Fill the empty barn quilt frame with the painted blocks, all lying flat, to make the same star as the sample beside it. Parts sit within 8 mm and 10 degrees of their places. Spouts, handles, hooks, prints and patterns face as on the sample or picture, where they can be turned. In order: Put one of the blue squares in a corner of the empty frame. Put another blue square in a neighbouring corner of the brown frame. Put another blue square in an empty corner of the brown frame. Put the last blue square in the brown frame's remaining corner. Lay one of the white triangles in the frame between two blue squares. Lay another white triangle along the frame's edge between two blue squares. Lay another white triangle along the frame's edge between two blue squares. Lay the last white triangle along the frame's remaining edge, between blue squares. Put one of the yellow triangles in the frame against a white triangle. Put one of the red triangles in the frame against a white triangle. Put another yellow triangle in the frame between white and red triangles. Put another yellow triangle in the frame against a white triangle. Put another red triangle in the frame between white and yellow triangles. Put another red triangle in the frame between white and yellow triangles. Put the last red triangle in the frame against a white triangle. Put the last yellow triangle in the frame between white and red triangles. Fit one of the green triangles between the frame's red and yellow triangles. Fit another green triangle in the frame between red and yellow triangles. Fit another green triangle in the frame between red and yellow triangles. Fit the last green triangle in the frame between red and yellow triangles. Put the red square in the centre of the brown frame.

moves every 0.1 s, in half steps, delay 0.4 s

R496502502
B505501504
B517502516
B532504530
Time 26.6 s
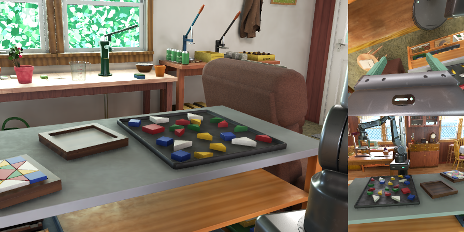C515 R659531474500600500404500472110e592441416

B545507541
B553509548
B554508548
B548506542
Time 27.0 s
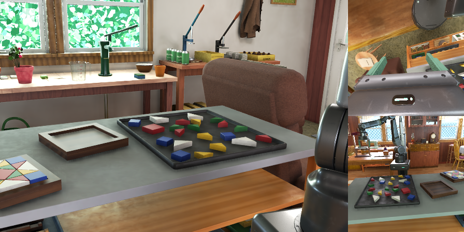C515 R654530479500600501405500469110e590442419

B534504531
B518503518
hold
hold
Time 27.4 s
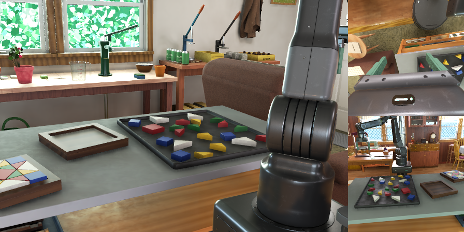C515 R627533515500600499411500455110e577443443

hold
hold
hold
hold
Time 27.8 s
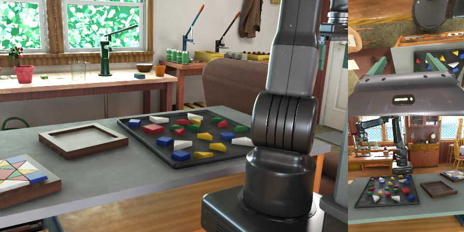C515 R620531519500600500413500451110e568442449

hold
hold
R490506502500502500460
R479512507500504500460
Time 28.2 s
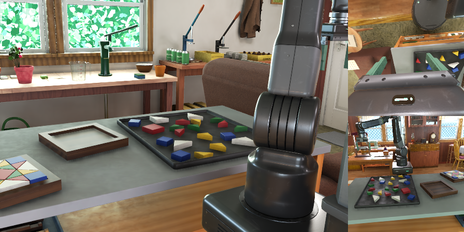C515 R620531519500600500413500451110e569442448

R466522513500504500460
R455530518500504500500
R442540523500506500460
R433546527500506500473
R428550530500506500500
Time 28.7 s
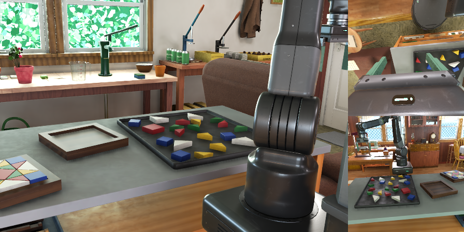C515 R618533520500600500412500453110e568442449

R425552533500506500500
R423554534502506499500
R422556532503506501500
R422554532501506502500
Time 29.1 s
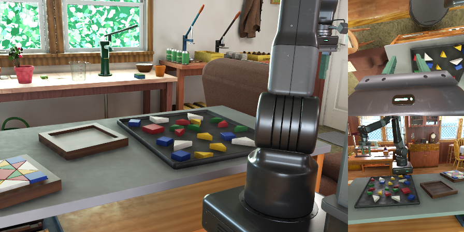C515 R607541525500600500410500456053e566442452

R424554531500506500500
R425554533500506500500
R423554534501506502500
R423554534501506502500
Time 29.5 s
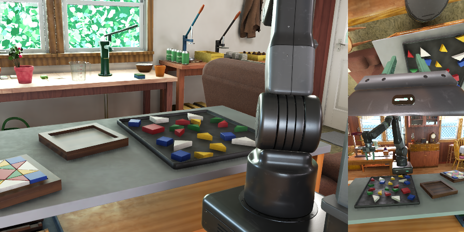C515 R590554533500600500408500461053e563444460

R424554531503506501500
R424556531502506499500
R428556530500506500500
R439552525501504502500
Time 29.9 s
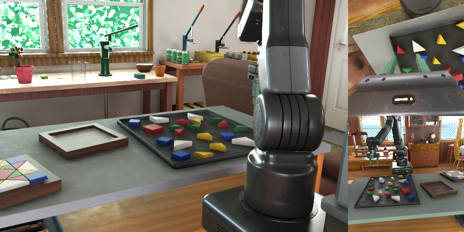C515 R573566540500600500406500465053e557449471

R452544521501504502500
R470532511501506502500
R483524505
R494512501500502500500
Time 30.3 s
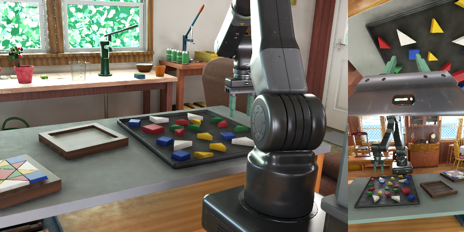C515 R556579548501600500405501469053e549455482

R497504499
hold
R501498497
hold
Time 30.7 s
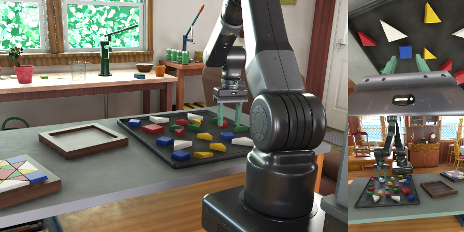C515 R549587551500600500404500473053e545460489

hold
hold
hold
hold
R500498496
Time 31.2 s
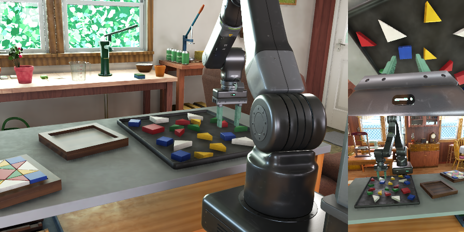C515 R549588551500600500404500473053e545460489

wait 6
R501508497502502499500
R503518497502504499500
R503526497
R501528497
R501524497
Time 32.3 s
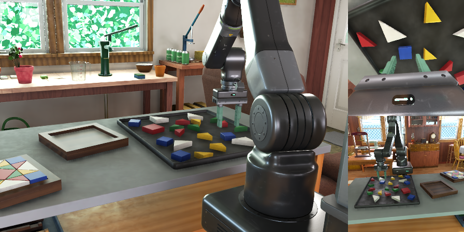C515 R549588551500600500404500473053e545460489

R501518497
R499510498
R499502498
hold
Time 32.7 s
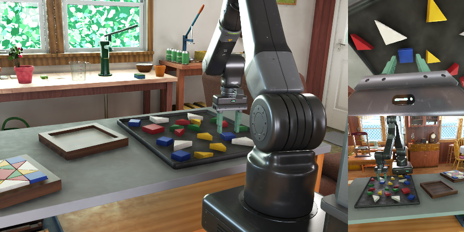C515 R549594551500600500403500475053e544463492

R501498497501502502483
hold
R499498498500500500500
hold
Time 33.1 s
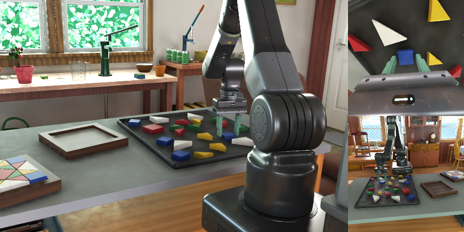C515 R549596551500600500403500475053e544464494

hold
hold
hold
R501498497500500500495
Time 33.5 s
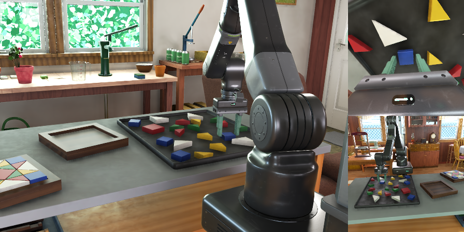C515 R549596551500600500403500475045e544464494

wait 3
R499488498
R499474498
R494458496500496500500
R485448496500494500500
R461446491500492500500
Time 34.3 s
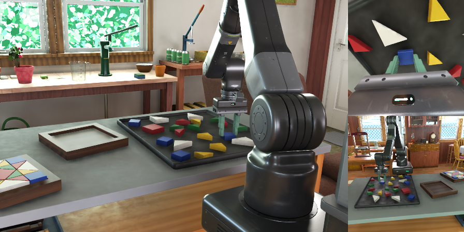C515 R549595551500600500403500475040e544464494

R434454485500490500500
R410472481500488500500
R397488480500488500500
R392496478500488500500
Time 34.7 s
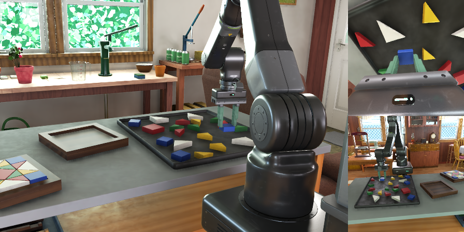C515 R547586551500600500404500472040e544460489

R392498478501490502500
R392498478501490502500
R392498478500488500500
R392498478500488500500
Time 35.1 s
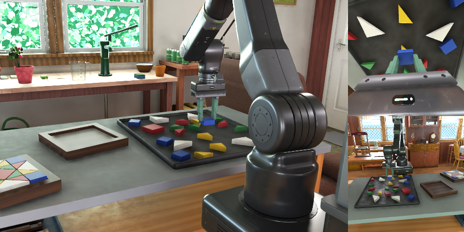C515 R527581547501600500407501464040e537457482

R392498478499488503500
R394500477499488503500
R394500479501490502500
R394498479500490500500
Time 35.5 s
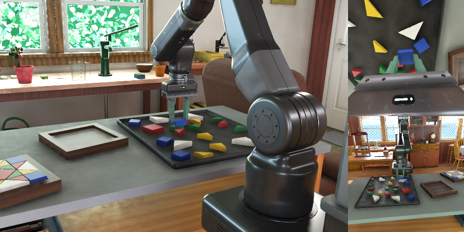C515 R502581542501600501410501456040e525458478

R393498480500488500500
R393500480501488502500
R396502478501490502500
R413506482498490501500
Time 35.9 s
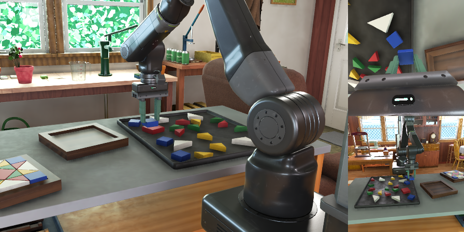C515 R478581537500600500414500449040e514462476

R433510486498488501500
R457514491501490502500
R478514494501492502500
R492508497
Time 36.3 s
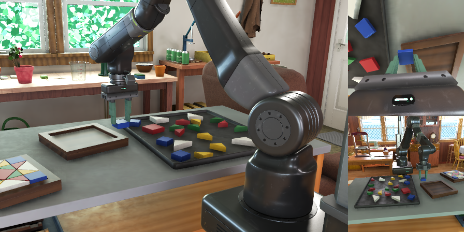C515 R455581533500600501419501442040e502467473

hold
hold
hold
hold
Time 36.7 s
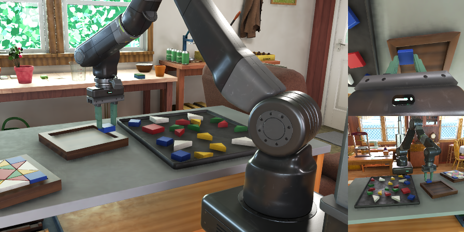C515 R446585531500600500423500436040e496472473

hold
hold
R504500500
R505500502
R504498500
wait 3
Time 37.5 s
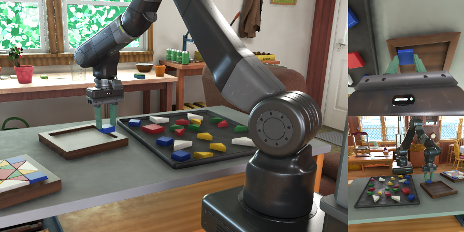C515 R446585531500600500423500436040e495473473

R502498499500498500500
hold
hold
R506510504500498500500
R510522507500496500500
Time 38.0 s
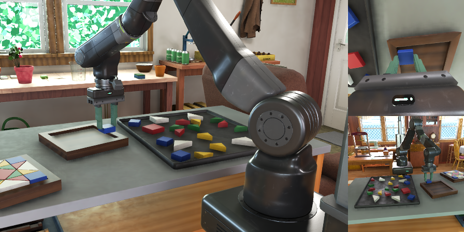C515 R446585531500600500423500436040e496473473

R507526506
R505524502
R506518499
R506510499
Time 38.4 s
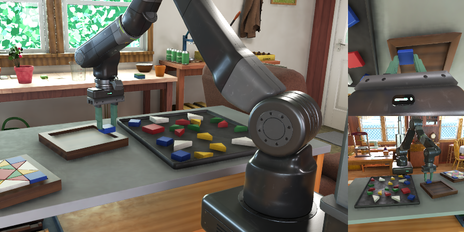C515 R447586532500600500424500435040e495473474

R505504498
R504502498
hold
hold
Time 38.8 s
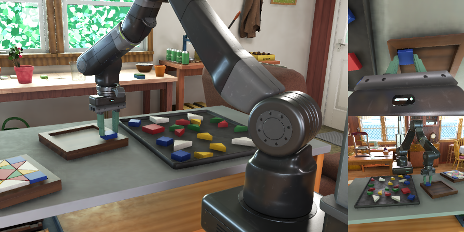C515 R448591533500600500425500434040e494476476

hold
hold
hold
R504498498500500500510
R504498498500500500505
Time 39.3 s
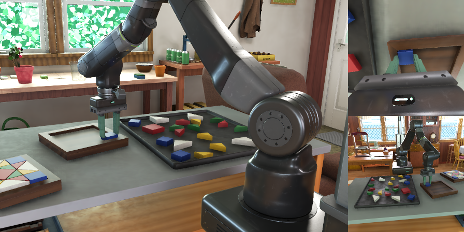C515 R448592533500600500425500434040e494476476

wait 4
R502492499
R502482499
R515474500501498502500
R535472500500494500500
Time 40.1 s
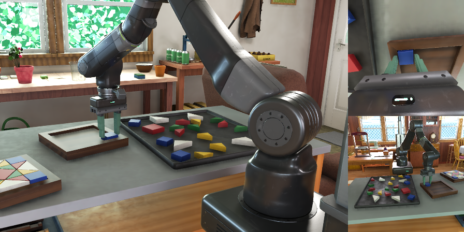C515 R448592532500600500425500434045e494476476

R559474500500490500508
R580484502500486500500
R590490502500486500500
R595496502500486500500
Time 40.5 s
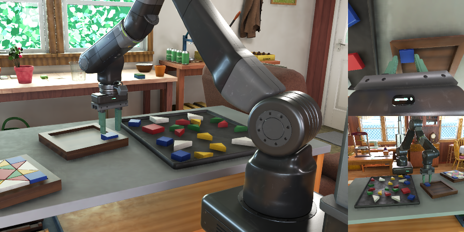C515 R450589533500600500426500433045e496474475

R597498501500484500500
R597500501500484500500
R590504502500486500500
R579512500500486500500
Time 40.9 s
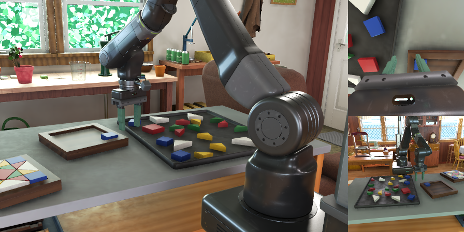C515 R467586533500600500433500426053e505467475

R556516499499486498500
R535518500501488497500
R517514499502490499500
R505508498
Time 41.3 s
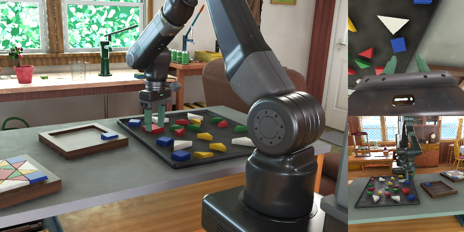C515 R488586534499600500442499419053e515461476

hold
hold
hold
hold
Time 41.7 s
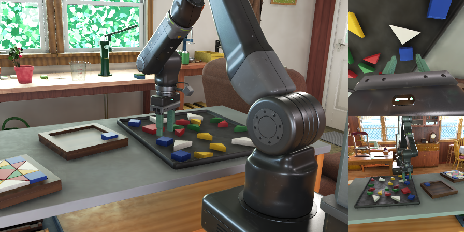C515 R494590534500600500449500414053e518461478

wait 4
R499512498
R501524497
R502524499
R502518499
hold
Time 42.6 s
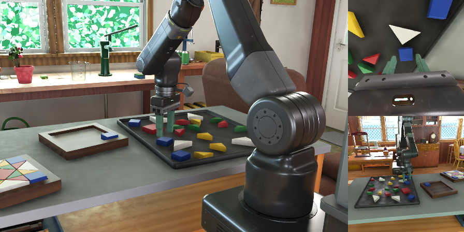C515 R494591534500600500449500414053e517461478

hold
R502498499500500500483
hold
hold
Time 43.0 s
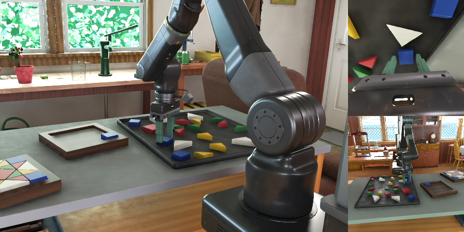C515 R494596534500600500449500414053e515464480

hold
hold
hold
R501486497500500500495
R499474498
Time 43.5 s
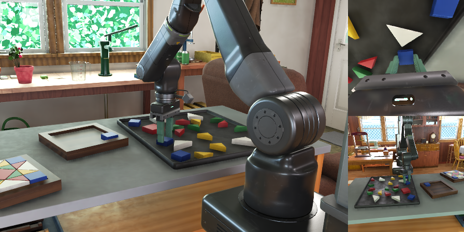C515 R494596534500600500449500414040e515464480

R494460496500502500500
R484450494500504500500
R461450487500508500500
R436462478500510500500
R418478473500510500500
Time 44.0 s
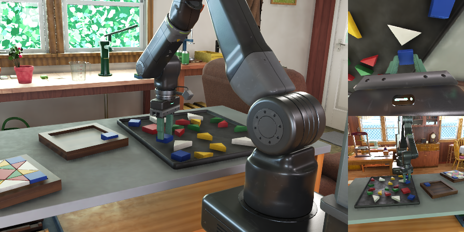C515 R494592534500600500449500414040e516463479

R411490472500510500500
R411496472498510501500
R411498472499510503500
R411500472501510502500
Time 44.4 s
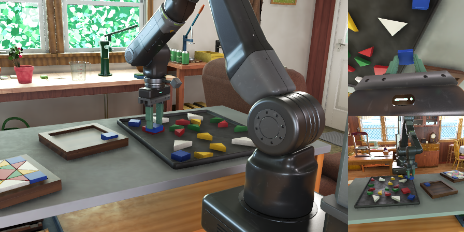C515 R483583530500600500444500417040e516459473

R410498470500510500500
R410498470500510500500
R413498471501510502500
R413500471501510502500
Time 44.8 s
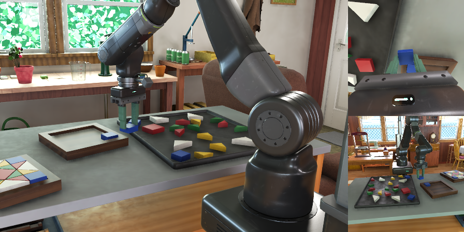C515 R463582524500600500437500422040e507462469

R414502473501510502500
R423506475498510501500
R438510479498510501500
R459512487501508502500
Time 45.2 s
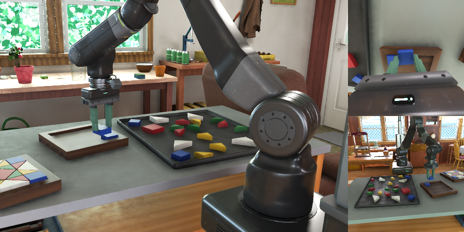C515 R443582518500600500431501427040e497467465

R479514492501506502500
R492510497
R499502498500502500500
R502498499
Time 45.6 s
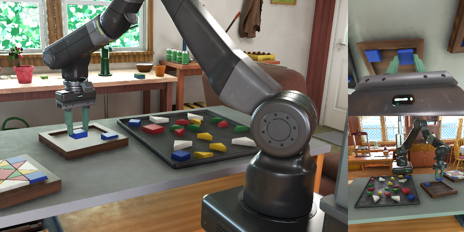C515 R427584513500600500426500433040e487474463

hold
hold
hold
hold
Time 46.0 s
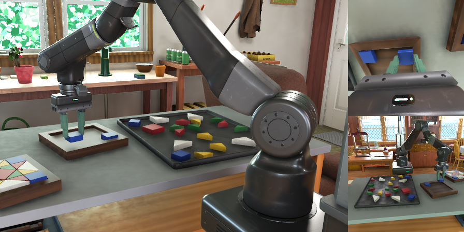C515 R424586512500600500424500435040e485477463

R504498500
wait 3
R504504498
R504512498
R502518499
R502522499
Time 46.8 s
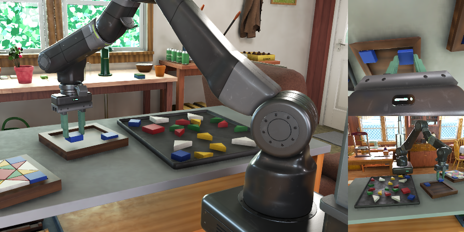C515 R425586512500600500424500435040e485477463

R503518497
R502510495
R502504495
R503502497
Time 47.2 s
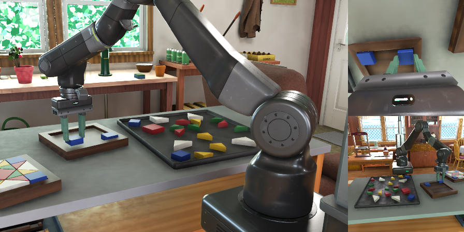C515 R425590512500600500424500435040e484478464

hold
hold
hold
hold
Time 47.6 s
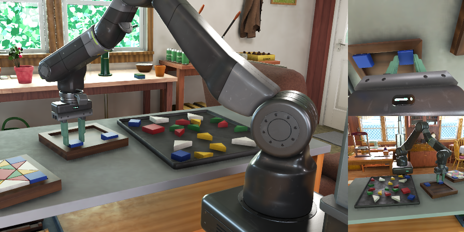C515 R425592511500600500424500434040e483479464

hold
R504500498500500500510
R504500498500500500505
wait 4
R504490498
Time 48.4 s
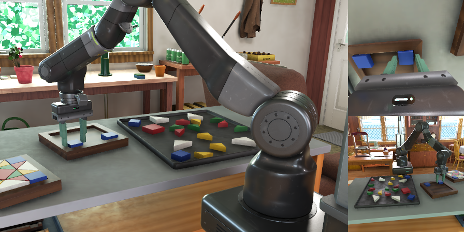C515 R425593511500600501424500434050e483479464

R504480498
R514472498
R533472496
R558476492500498500507
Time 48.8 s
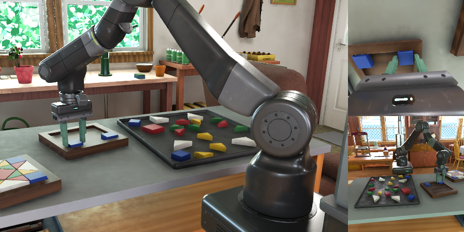C515 R425592511500600500424500434045e483479464

R578482489500496500500
R594490489500496500500
R602496488500496500500
R604498487500496500500
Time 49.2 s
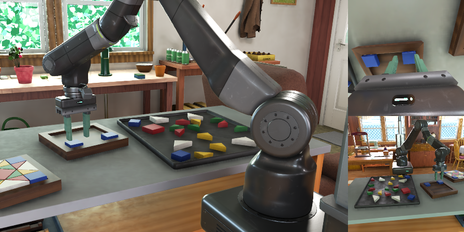C515 R430587511500600500425500434045e486475463

R606498488500496500500
R605498486
R605498486500496500500
R605498486
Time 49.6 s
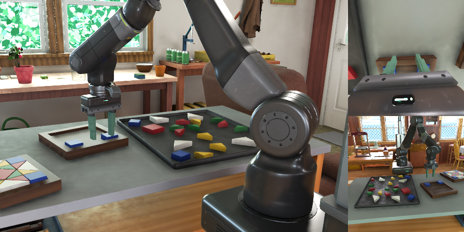C515 R450586508500600501427500432052e497465461

R608498487499496498500
R607498485499496498500
R605500486500496500500
R595506488
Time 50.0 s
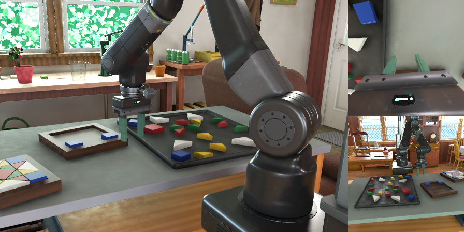C515 R473586506499600501429500430052e509456459

R581512490499498498500
R558516492499496498500
R533518494
R516514497502498499500
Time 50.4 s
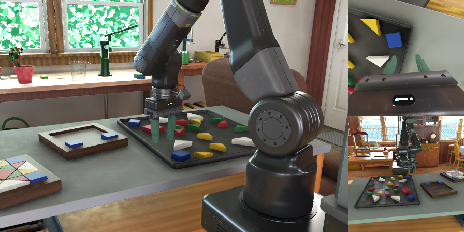C515 R496586503499600500431499428052e521451458

R506508499
hold
hold
hold
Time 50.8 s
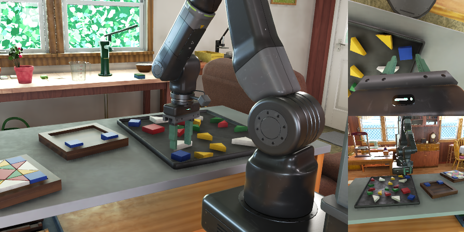C515 R507590502499600500432500426052e525450460

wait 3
R499500498
hold
R500500500
hold
hold
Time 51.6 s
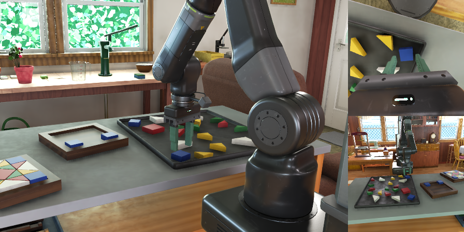C515 R507590502500600500433500426052e524450461

R501512497
R501522497500498500500
R502524499
R500518500
R502510499
hold
